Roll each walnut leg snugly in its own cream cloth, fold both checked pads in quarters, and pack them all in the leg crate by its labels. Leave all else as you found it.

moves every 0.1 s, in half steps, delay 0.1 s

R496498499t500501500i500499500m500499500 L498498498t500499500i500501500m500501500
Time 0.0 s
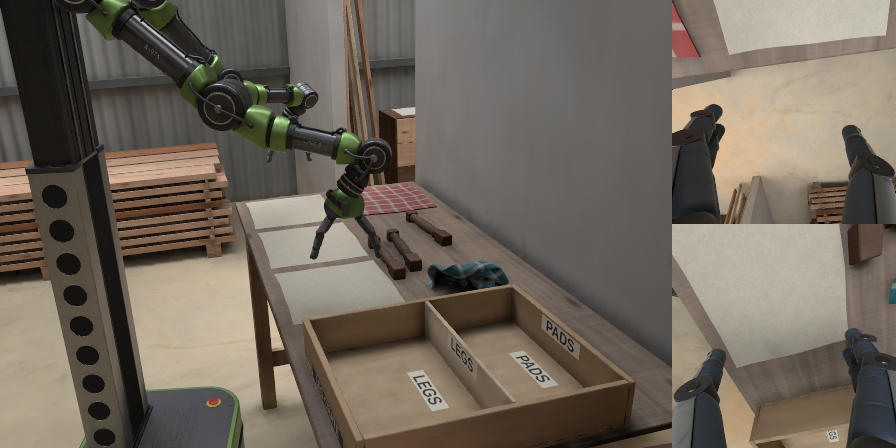C521 R499640574500600500600500504126t500425646i512574647m488574647e436555584 L450640800500600500400500496126t500575645i512426647m488426647e406564743

R500498500500498498500t500509500i500491500m500491500 L497498495500502498500t500491500i500509500m500509500
R504498501501494494500t500512500i500488500m500488500 L497498491500506498500t500488500i500512500m500512500
R510498502499490492500t500511499i500489499m500489499 L499498484501510496500t500489500i500511500m500511500
R512498504500486490500t500510499i500490499m500490499 L500496478501514496500t500489500i500511500m500511500
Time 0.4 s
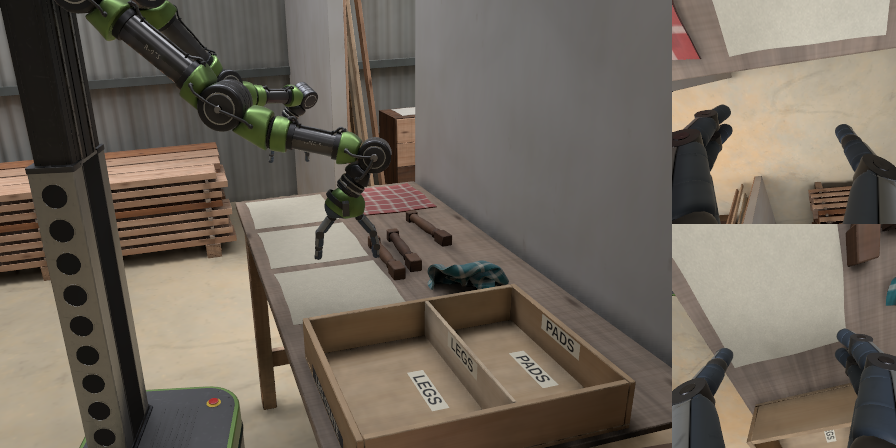C521 R500640574501600500600499506111t500435646i512563647m488563647e436555584 L450641799501600500400501498112t500565646i512436647m488436647e405565742

R513496506500482488500t500511500i500489500m500489500 L501496470501520494500t500489500i500511500m500511500
R513498508500478488500t500512500i500488500m500488500 L500498464501526494500t500489500i500511500m500511500
R511496510498472488500t500512500i500488500m500488500 L503496458501532494500t500489500i500511500m500511500
R510496512496468485500t500512500i500488500m500488500 L504496452503536494500t500489500i500511500m500511500
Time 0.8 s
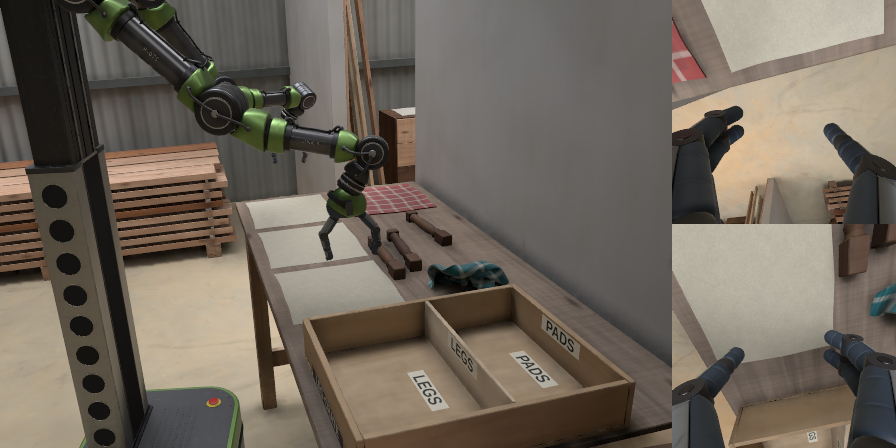C521 R503640576508600500598492517084t500449645i512550647m488550647e433558586 L451640794504600500401504510086t500552646i512449647m488449647e402569737

R508496513496464487500t500512500i500488500m500488500 L507496446503540494500t500489500i500511500m500511500
R506494515496462487500t500512500i500488500m500488500 L507496442503542494500t500489500i500511500m500511500
R502494514494460489500t500501500i500499500m500499500 L509494443503542496500t500493500i500506500m500506500
R500494514494460489500t500510498i500492499m500492499 L509494443503542496500t500491498i500507499m500507499
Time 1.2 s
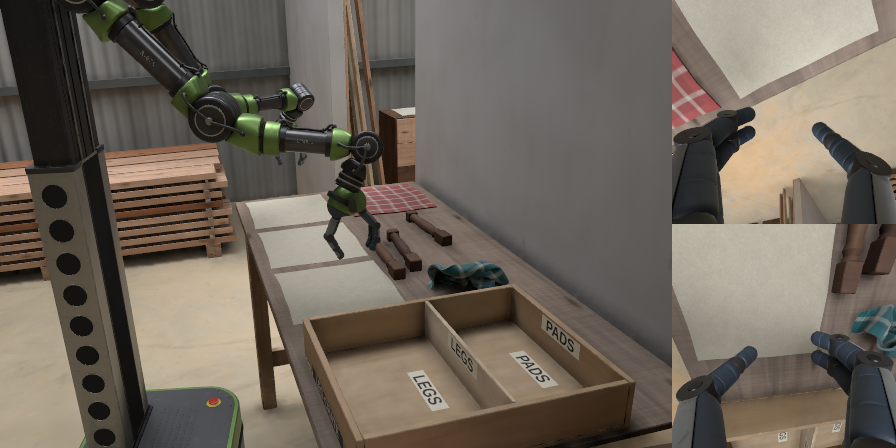C521 R505640578515599501592486537056t500463646i512536647m488536647e429562588 L452640785507600500406506532060t500539646i512462647m488462647e397574728

R496494513493460491500t500504500i500496500m500496500 L512494441503544496500t500496500i500504500m500504500
R494492513493462491500t500505500i500495500m500495500 L512494441505544497500t500491498i500507499m500507499
R492490513493462493500t500509499i500493499m500493499 L514492441505544497500t500480495i500516497m500516497
R490492515491462494500t500520495i500485497m500485497 L514492441505542497500t500495499i500504499m500504499
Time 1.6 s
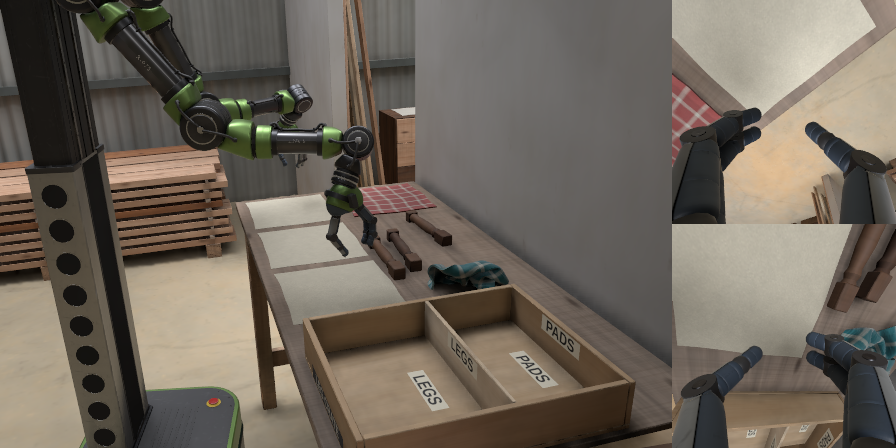C521 R505639581520598501580483557047t500468645i512532646m488532646e423567591 L454639776509600500417507555044t500530644i512469646m488469646e391578721

R488492514491462494500t500499500i500500501m500500501 L514492441505542497500t500507502i500496501m500496501
R486490514491462494500t500492502i500505501m500505501 L514492441504542499500
R482490513490460496500 L515490444504544499500
R482488513490462496500 L515490444504544499500
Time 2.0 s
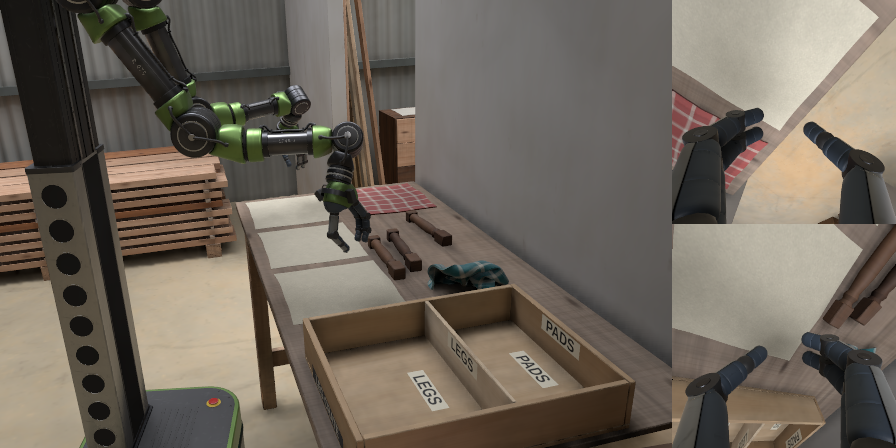C521 R503637583523597501565484575041t500471645i512529646m488529646e416571593 L457638766510600501433506574045t500531645i512469646m488469646e386581715

R480488513490462498500 L517490444504544499500
R477488515490462498500 L518490442504544499500
R475488514490460498500 L518490442504542501500
R474488512490462498500 L518490442504542501500
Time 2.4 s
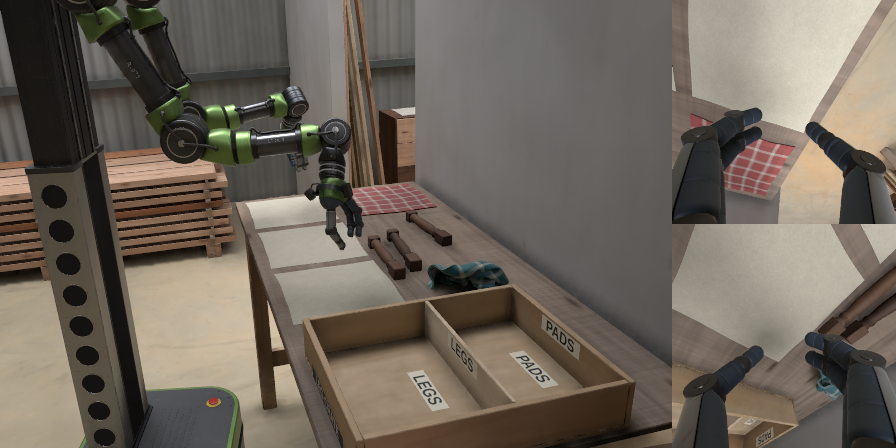C521 R500635585524597501546488588046t500468646i512531646m488531646e409575595 L460636757510599501454504589048t500533646i512468647m488468647e382582710

R473488514492462501500 L520488442504542499500
R471486514492462501500 L520488442504544501500
R471486514492460501500 L519488444504544501500
R467486513489462502500 L519488444504544501500
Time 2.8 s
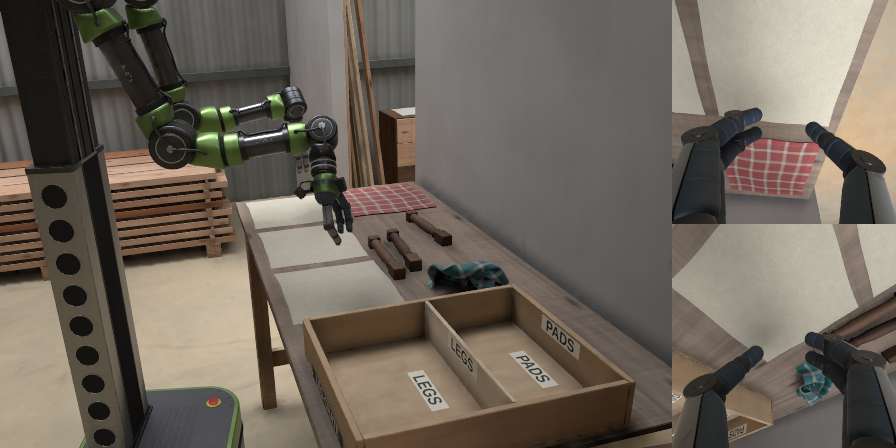C521 R496633588524597501525493597046t500468646i512531646m488531646e402578596 L464635747510599501477501597048t500533646i512468647m488468647e379583707

R467486513489462502500 L520488442504542501500
R466484513489462502500 L521486443504544501500
R464484512491460503500 L521486443504544501500
R464484512491460503500 L521486443502544500500
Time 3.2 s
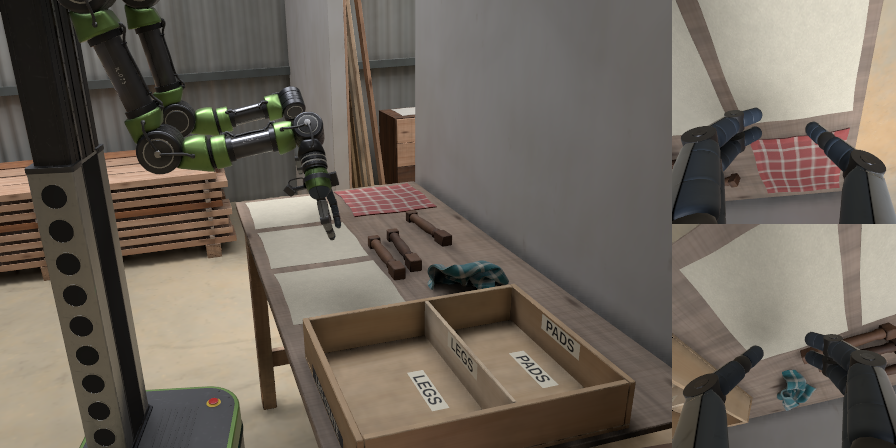C521 R491631590522598501503499600046t500468646i512531646m488531646e394581596 L468633738509600501503499600048t500533646i512468647m488468647e377583705

R464482512491462505500 L521486443502542500500
R461482514493462505500 L521486443504542503500
R461482514493462505500 L523484445504542503500
R461482514493460505500 L525484443504544503500
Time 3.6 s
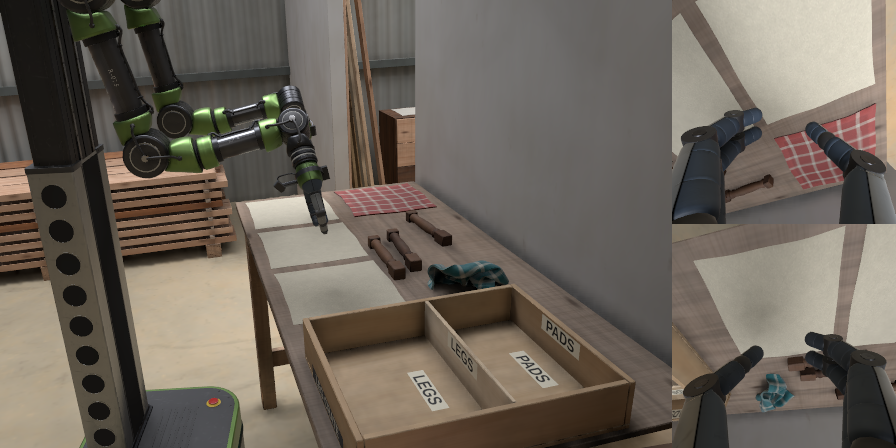C521 R485628592519598501480503598046t500468646i512531646m488531646e386582595 L471631728508600501527497596048t500533646i512468647m488468647e376583704

R459482514493460505500 L523484443502544502500
R457482513493460505500 L523484443502544500500
R458480511493462505500 L523482443502544502500
R456480511493462505500 L525482443502544502500
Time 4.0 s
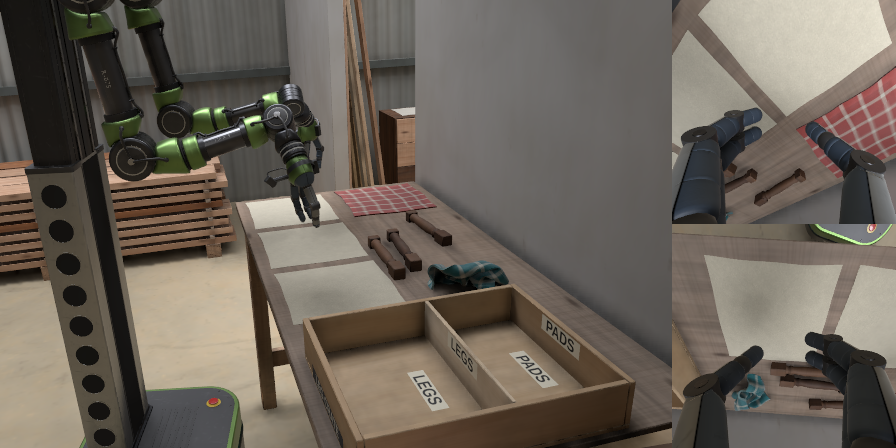C521 R478626595516599501458506591046t500468646i512531646m488531646e378584594 L476628719507600501551496586048t500533646i512468647m488468647e377583703

R455480513495460505500 L525482443502542502500
R455478513495460507500 L525482443502542502500
R453478513495460507500 L525482445502542502500
R453478513495460507500 L527482446502544502500
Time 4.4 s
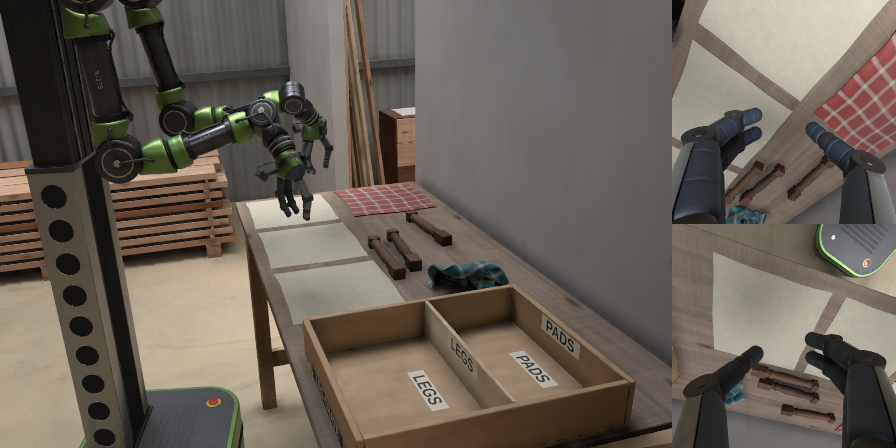C521 R471622597512599501438507578046t500468646i512531646m488531646e370584593 L480625709505600500571496571048t500533646i512468647m488468647e379583702

R453478513497460506500 L527482446502544502500
R451478512497462506500 L527480444502544502500
R451478514497462508500 L525480443502544502500
R451476514497460508500 L527480444500544502500
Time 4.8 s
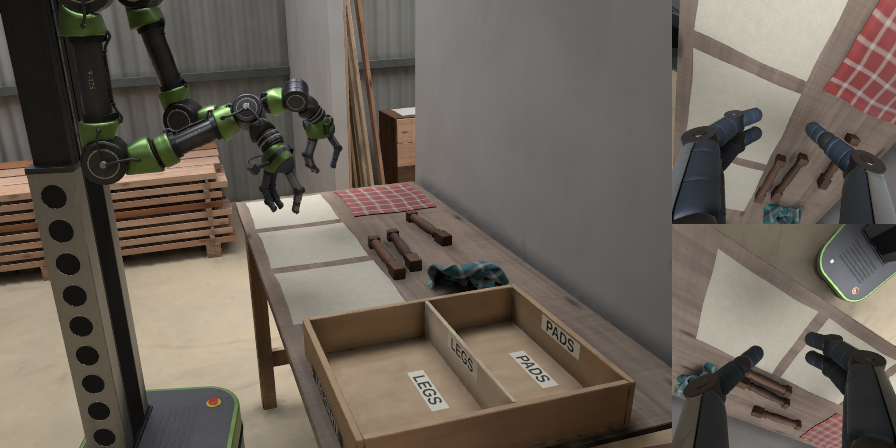C521 R463619599509600500422507562046t500468646i512531646m488531646e363584591 L485623700503600501586497550048t500533646i512468647m488468647e383582701

R451476512497460508500 L527480444500542502500
R451476512499462508500 L527480446500542502500
R453478513499464506500 L527480448500540502500
R458480511499468506500 L524482453500536502500
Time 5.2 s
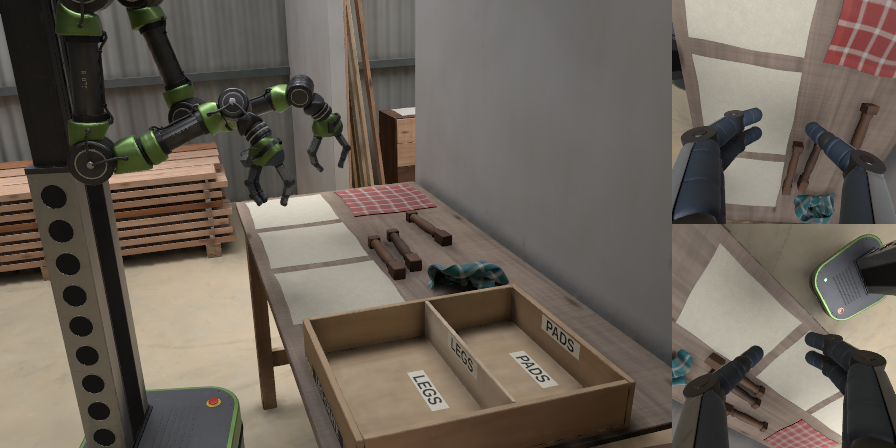C521 R455615601504600500410504543046t500468646i512531646m488531646e356584590 L490619691502600500596498527048t500533646i512468647m488468647e388581699

R464482510499472506500 L521482461500530502500
R468484507499476504500 L516486466500526502500
R475486506499480504500 L512488474500520502500
R479490505500484502500 L509492479500516502500
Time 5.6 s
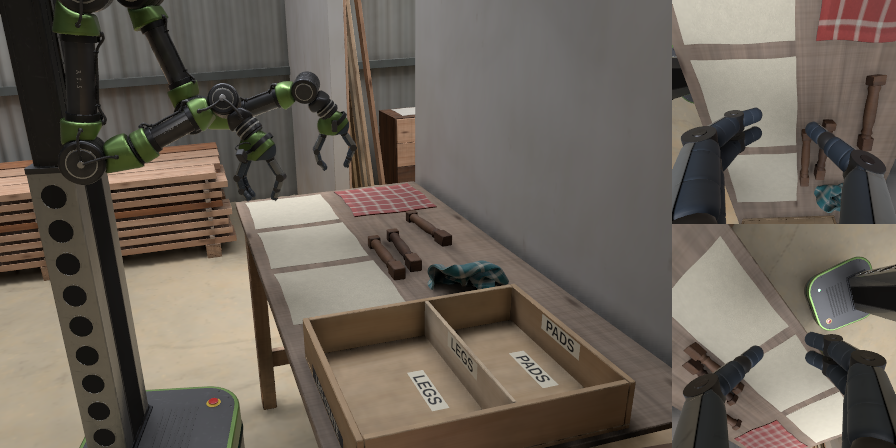C521 R449612603501600500404501527046t500468646i512531646m488531646e352583588 L494617684501600500599499510048t500533646i512468647m488468647e392580697

R485494504 L506494487500510500500
hold
hold
hold
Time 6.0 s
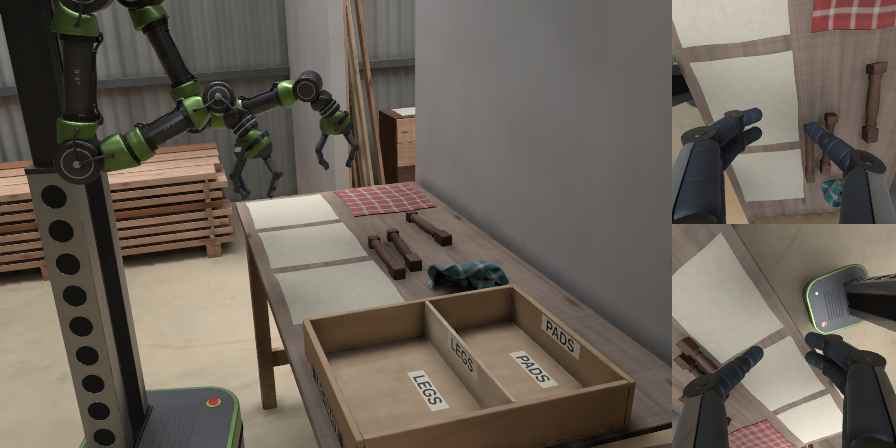C521 R447611603500600500402501522046t500468646i512531646m488531646e350582588 L495616682500600501600500504048t500533646i512468647m488468647e394579697

R498498500 L498498502
hold
L496498501
R496496499 L496496501
L496496501
L496498501
hold
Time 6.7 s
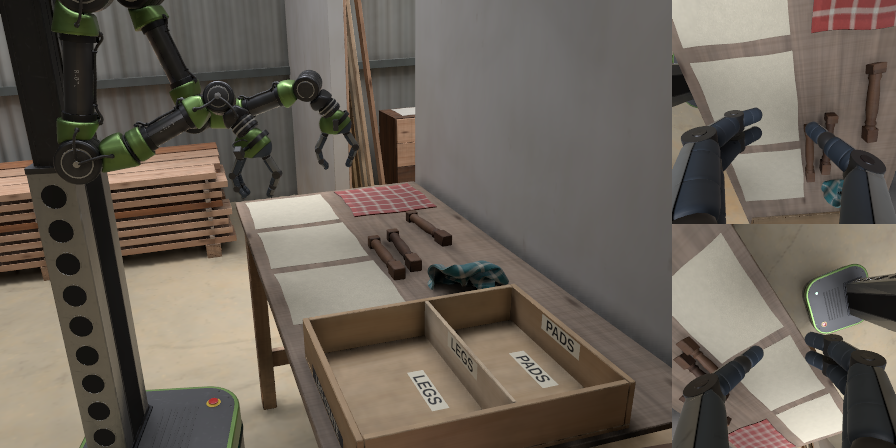C521 R447611603501600500402501522046t500468646i512531646m488531646e350582588 L495616682500600501600500504048t500533646i512468647m488468647e394579697

hold
hold
B501497501
B503491503
B506482507
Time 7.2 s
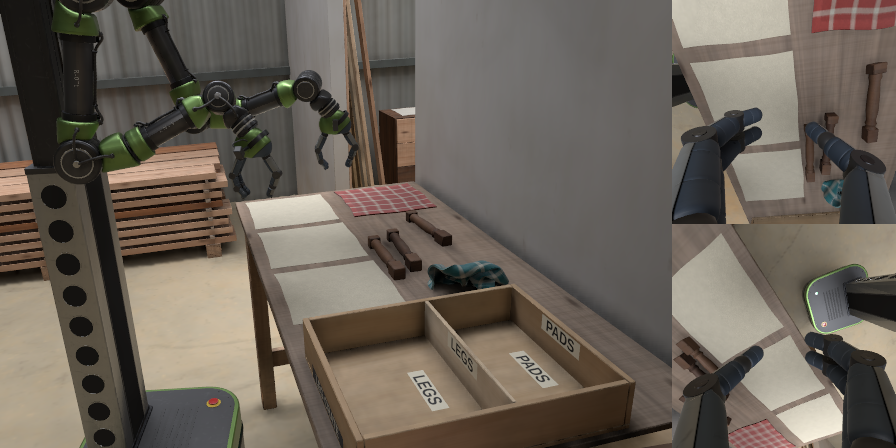C521 R447611603501600500402501522046t500468646i512531646m488531646e350582588 L495616682500600500600500505048t500533646i512468647m488468647e394579696

B509472510
B512463513
B514456515
B516450518
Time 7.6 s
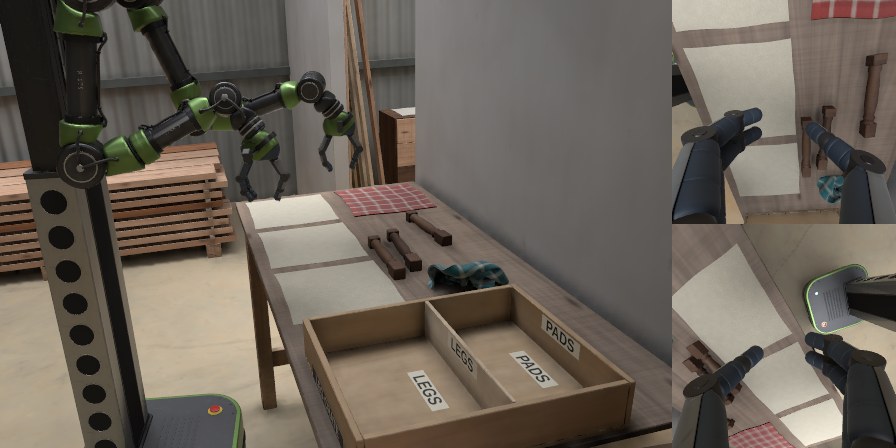C521 R454611593501600500402501519046t500468646i512531646m488531646e356583577 L498616674500600500600500508048t500533646i512468647m488468647e397579687

B518445520
B519442521
B520439522
B521438522
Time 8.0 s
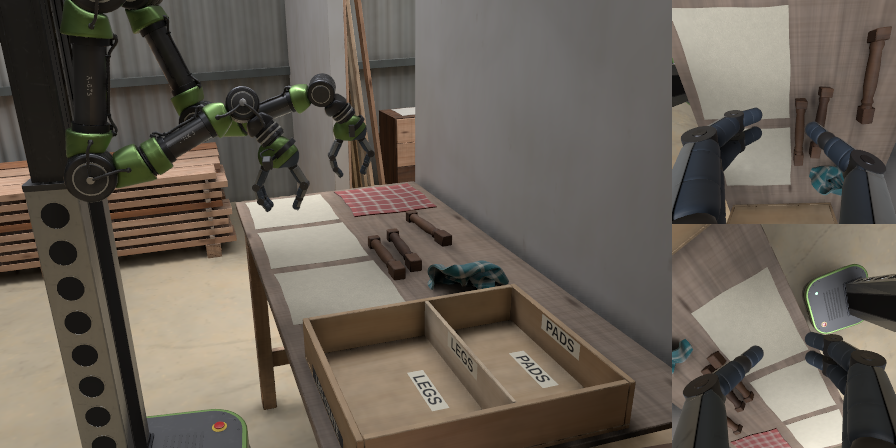C521 R466611575501600500401501513046t500468646i512531646m488531646e369583554 L506616658500600500599500514048t500533646i512468647m488468647e403579666

B521438522
B520440521
B518443521
B517448519
